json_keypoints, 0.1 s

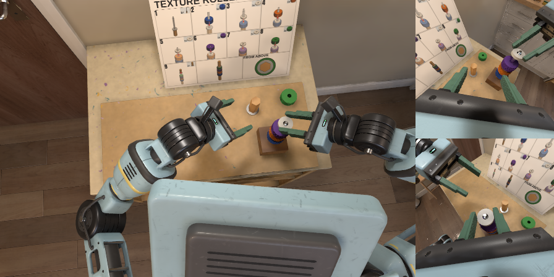R 471 -261 230, 53 57 -63, 73 -68 -1, 36. L 535 -151 218, 19 -80 -57, -97 -23 -1, 75. Base. Camera 312 7 1030, 23 -7 -97, -33 -95 0
{"right": {"points": [408.5, -329.1, 305.8, 451.0, -241.5, 230.3, 492.0, -279.7, 229.9]}, "left": {"points": [511.4, -55.0, 286.6, 488.5, -161.7, 217.7, 580.8, -139.6, 218.2]}, "base": [0.0, 0.0, 0.000]}

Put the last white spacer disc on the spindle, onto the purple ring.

{"right": {"points": [408.4, -329.1, 300.9, 454.6, -244.9, 225.3, 488.4, -276.4, 225.0]}, "base": [0.0, 0.1, 0.000]}
